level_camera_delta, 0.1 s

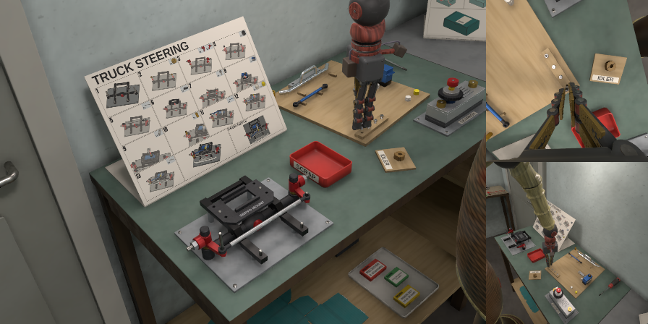R 232 682 1029, 0 100 0, 26 0 -97, 8. Base. Camera 1621, -4 61 79, 100 7 0

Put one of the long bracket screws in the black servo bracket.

R498454497500500500499 B500500500
